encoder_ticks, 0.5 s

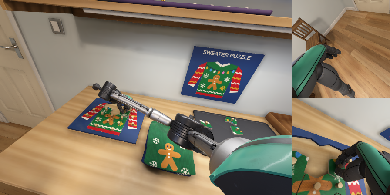R joints 61 26 -49 74 11 -103 91, 628 -272 41, 3 -5 -100, 39 -92 6, 5, tips 15 37 124, 24 56 126, 6 57 125, -10 41 62, -21 40 56. L joints -16 36 65 132 54 -99 8, 300 520 166, 1 -1 -100, -91 -41 0, 96, tips 15 12 123, 21 -106 124, 4 -106 125, -13 -107 122, -28 -104 102. Torso joints 225. Base. Head -34 27. Camera 142 -51 494, 66 -50 -56, -55 -83 8
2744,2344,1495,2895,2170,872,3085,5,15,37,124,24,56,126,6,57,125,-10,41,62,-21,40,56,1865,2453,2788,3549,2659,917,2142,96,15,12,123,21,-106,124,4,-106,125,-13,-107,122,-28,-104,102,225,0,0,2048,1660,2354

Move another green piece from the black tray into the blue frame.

2735,2347,1495,2904,2168,873,3091,2,16,38,124,24,55,125,6,55,124,-10,41,62,-21,40,56,1865,2453,2788,3549,2659,917,2142,96,15,12,123,21,-106,124,4,-106,125,-13,-107,122,-28,-104,102,225,0,0,2048,1660,2354
